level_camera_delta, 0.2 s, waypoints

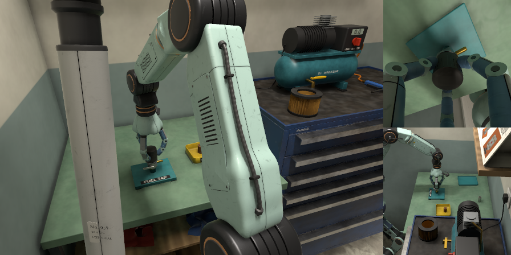R -144 466 681, 0 100 0, 74 0 -67, 33, tips 0 -24 146, 21 12 146, -22 13 146. Base. Camera 557, -1 48 88, 100 1 0

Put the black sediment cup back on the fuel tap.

R500502500500493500487t500499500i501500500m499500500 B500500500
